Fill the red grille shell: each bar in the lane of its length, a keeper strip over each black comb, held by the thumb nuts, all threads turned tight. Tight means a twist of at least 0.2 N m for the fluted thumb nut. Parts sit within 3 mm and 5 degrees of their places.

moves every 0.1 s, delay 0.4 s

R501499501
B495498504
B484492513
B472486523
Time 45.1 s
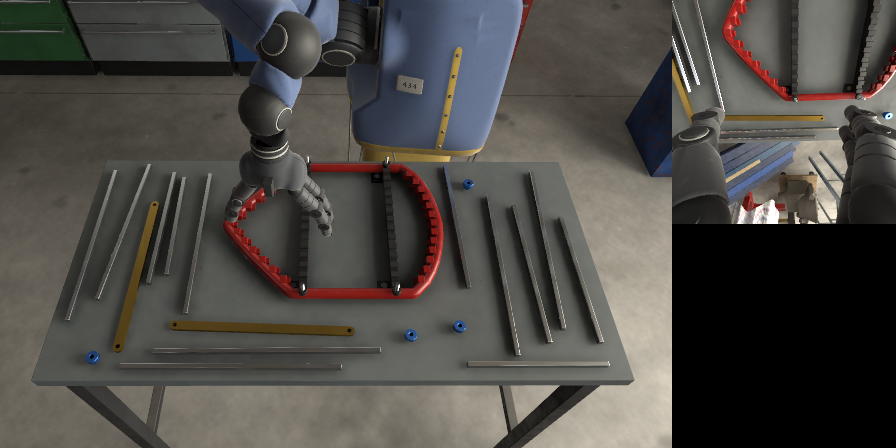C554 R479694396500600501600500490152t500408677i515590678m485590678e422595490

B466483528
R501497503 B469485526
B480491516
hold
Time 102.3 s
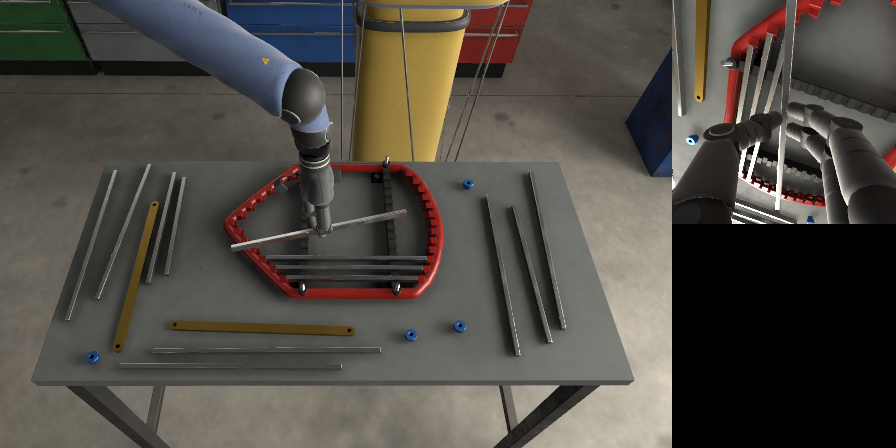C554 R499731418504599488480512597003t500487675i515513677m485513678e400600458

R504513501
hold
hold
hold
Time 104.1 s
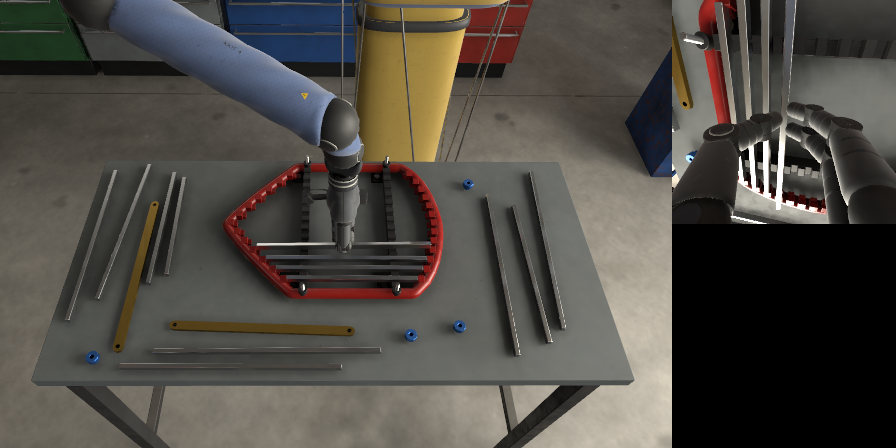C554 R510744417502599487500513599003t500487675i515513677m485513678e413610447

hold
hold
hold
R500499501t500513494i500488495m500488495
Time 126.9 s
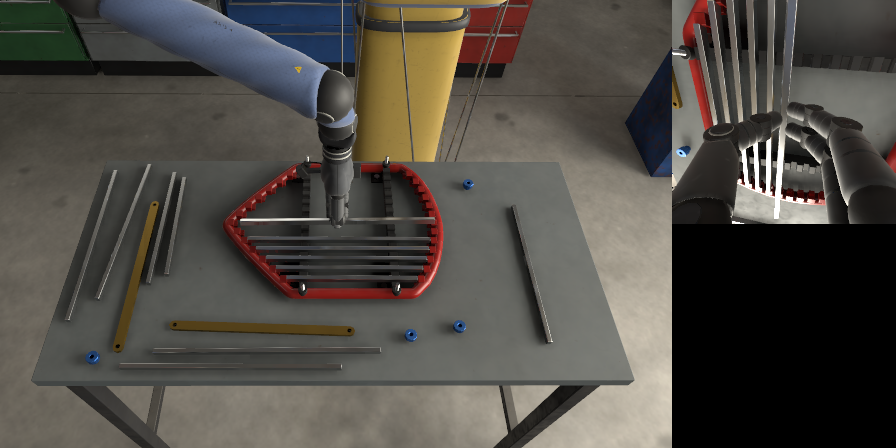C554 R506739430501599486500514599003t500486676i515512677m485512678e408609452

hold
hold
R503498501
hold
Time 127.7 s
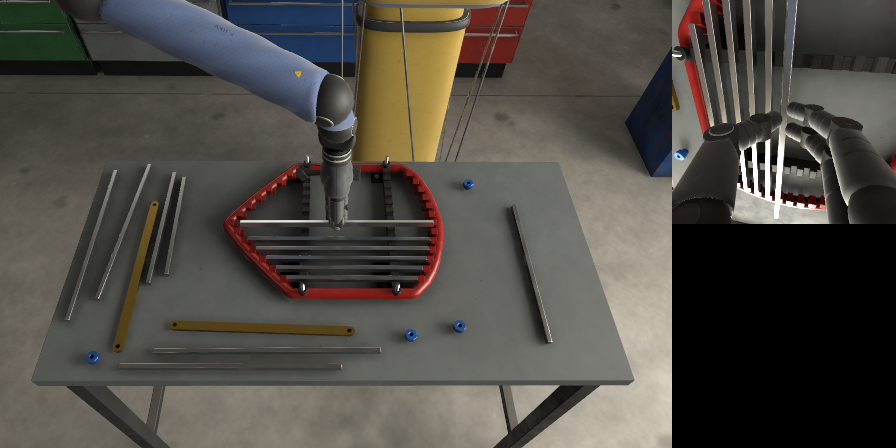C554 R507740430501599486500514599003t500486676i515512677m485512678e408609452

R501510501
R501507500
R500504501
R500502501
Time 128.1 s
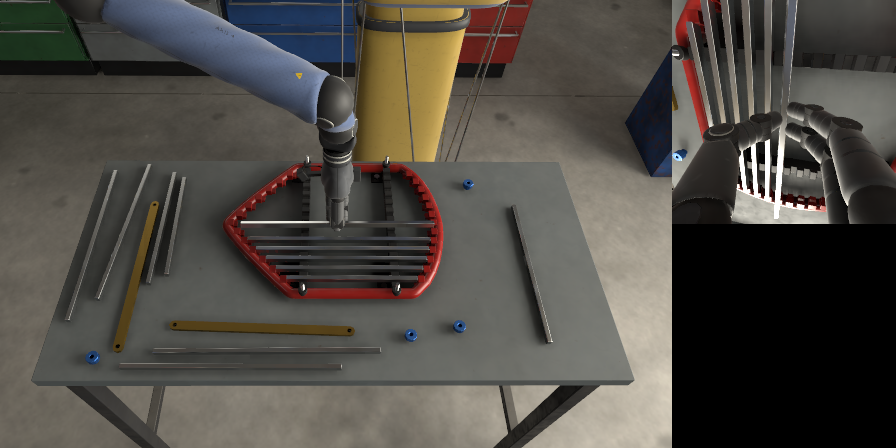C554 R507742430501599486500514599003t500486676i515512677m485512678e408610452

R499500502
R499499502
hold
hold
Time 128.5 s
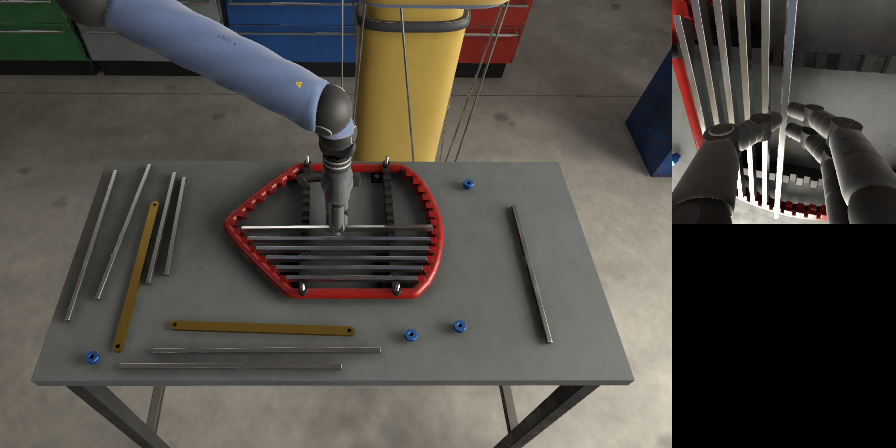C554 R506745430501599486499514599003t500486676i515512677m485512678e409612451

R501498501
hold
Rt500520491i500483493m500483493
Rt500507497i500494498m500494498
Rt500499500i500501500m500501500
Rt500498500i500502500m500502500
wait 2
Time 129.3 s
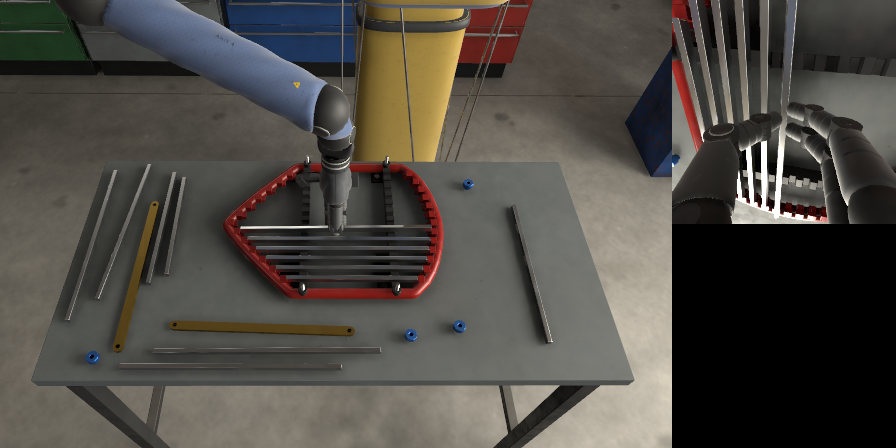C554 R506745430501599486499514599004t500486676i515513678m485512678e408612452

R501499501
hold
hold
hold
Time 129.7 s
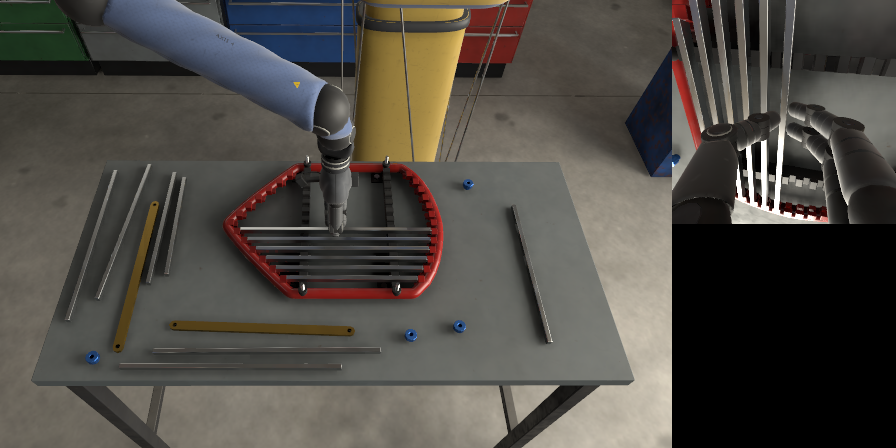C554 R506745430501599486499514599008t500484676i515515678m485515678e408612452

R501498501
R501497501
R501495502
R501491502i500501500m500502500
R501487501t500499500
R499478495i500502500
R495472487501500501500
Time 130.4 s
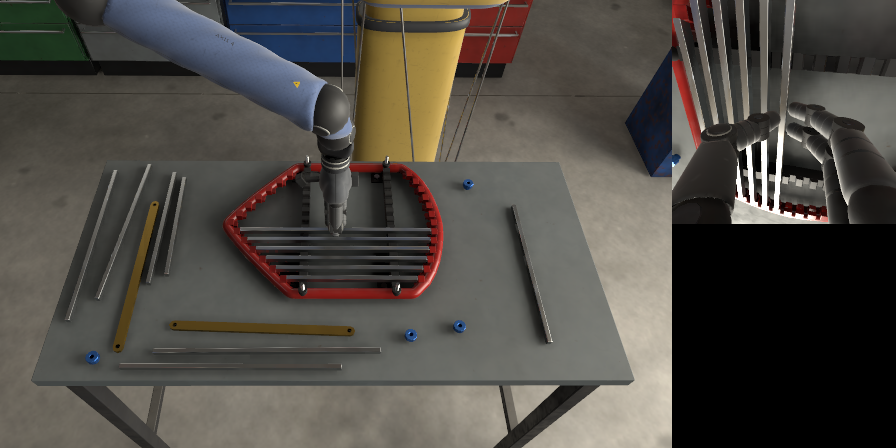C554 R506745430501599486499514599008t500484676i515515678m485515678e408612452

R487475473502500501500t500499501
R481484461503500501500e492482504
R477492454503500500500e494486504
R477495451502500500500e498489501
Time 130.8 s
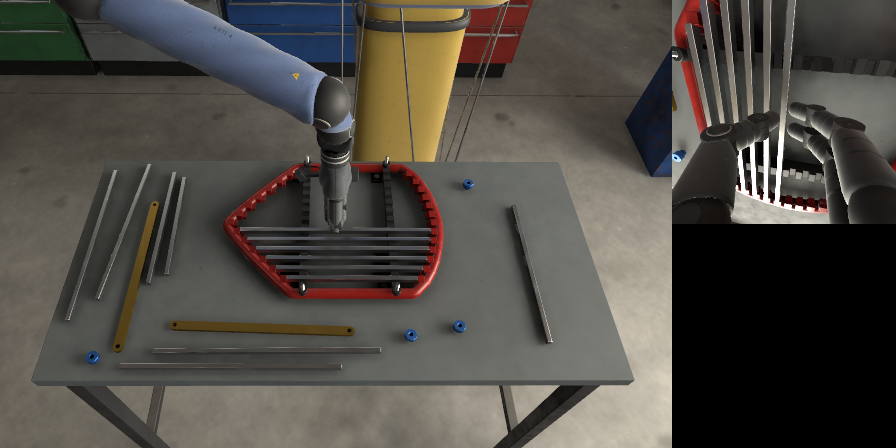C554 R505740430501599486499514599010t500483676i515516678m485516678e407609453

R477497452502500500500
R477497452502500500500
R477498453502501501500
R477498453502501501500
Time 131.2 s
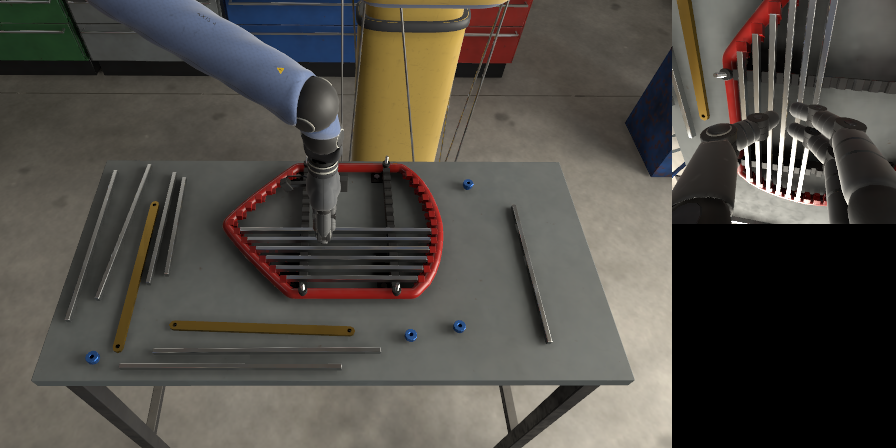C554 R498733415501599490499510599012t500482677i515517678m485516678e405601453

R477498452502500501500e512498488
R476498452502500501500e514496486
R477500452502500500500e517499484
R478503454502500500500e518503485
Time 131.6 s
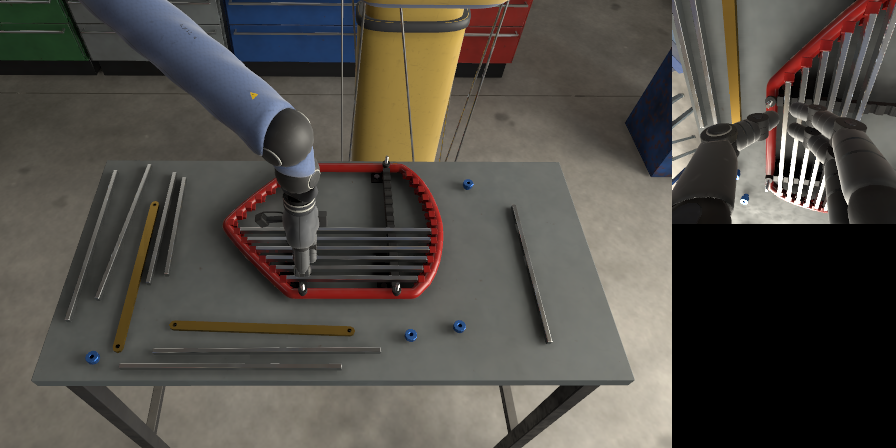C554 R488733394501600494499506600012t500482677i515517678m485516678e406599452

R480511459e521509483
R483519466500500501500
R490523480500500501500
R497522493
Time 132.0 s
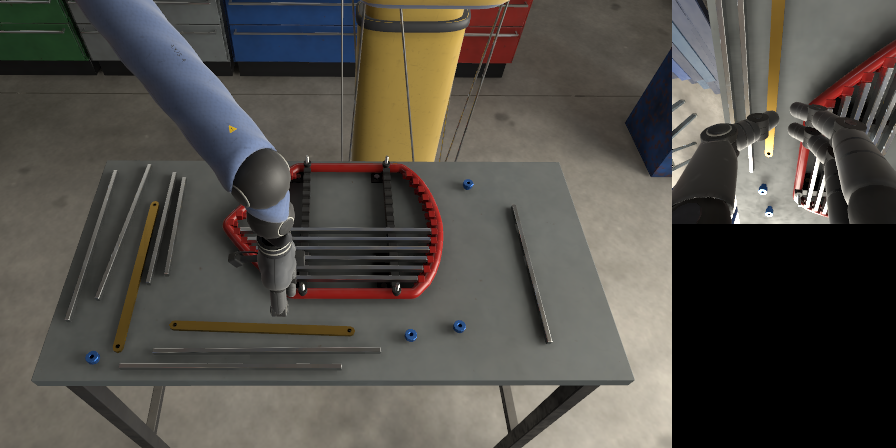C554 R478733373501600498500502600012t500482677i515517678m485516678e412597446

R500513500
R501504502
hold
hold
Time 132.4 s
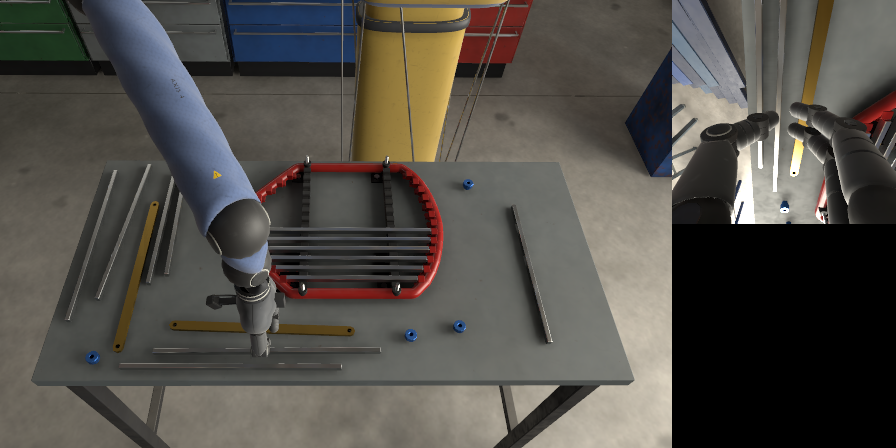C554 R471740358501600501499499600012t500482677i515517678m485516678e420602440

R502508500t500498500i500502500m500502500
R502517499
R501518500500501501500
R501511500
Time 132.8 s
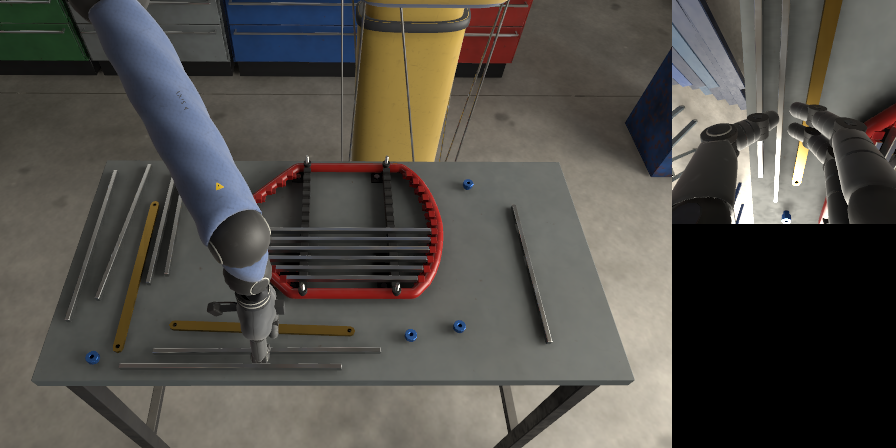C554 R470744358500600500499500600012t500482677i515517678m485516678e421604439

R501505501
R501501502
hold
hold
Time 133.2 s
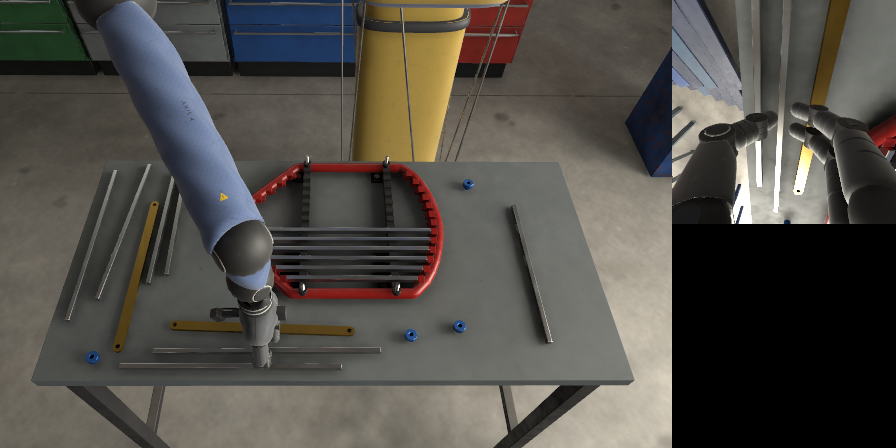C554 R470750358500600500500500600015t500480677i515518678m485518678e423607438

hold
R501498502
Rt500501499
hold
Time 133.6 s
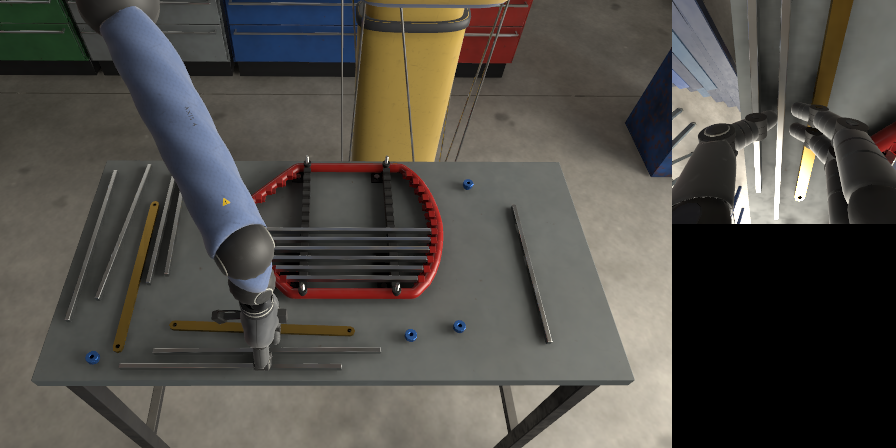C554 R470752358500600500500500600016t500480677i515519678m485518678e423608438

R501499501
R501500501
R501500501
hold
hold
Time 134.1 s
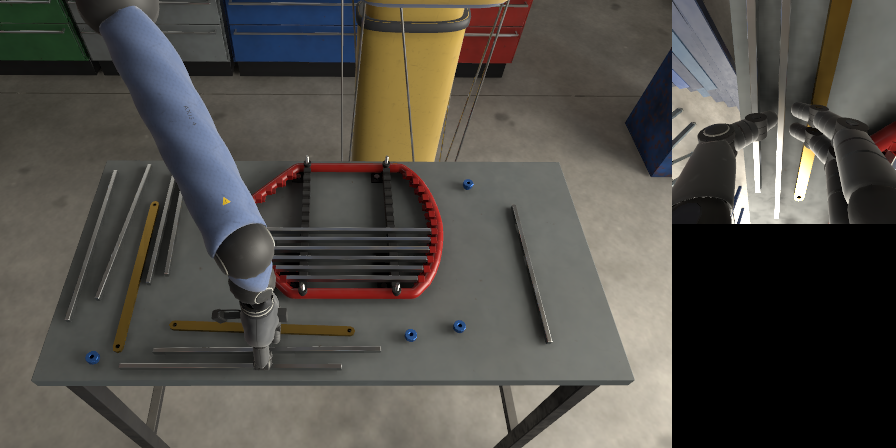C554 R471752358500600500500500600016t500480676i515519678m485518678e423608438

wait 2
R500498502
hold
Rt500500501
hold
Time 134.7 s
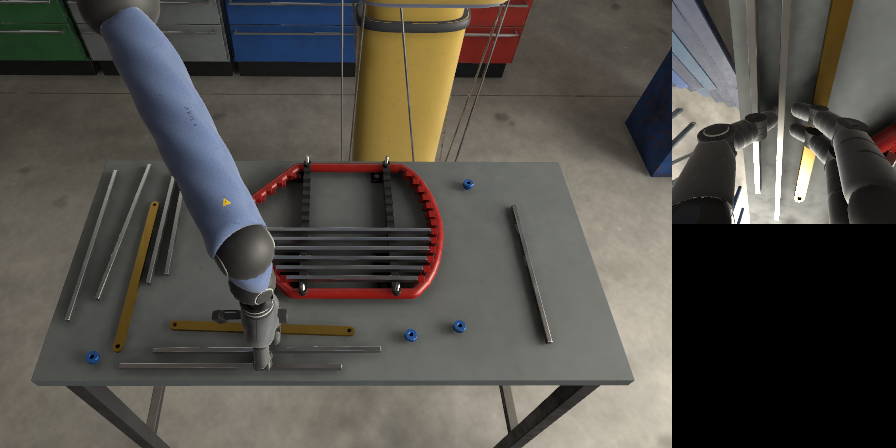C554 R471752358500600500500500600015t500480676i515519678m485518678e423609438

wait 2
Rt500506499i500496500m500495500
hold
Rt500501500i500496500m500495500
Rt500498500i500495500m500498500
Rm500500499
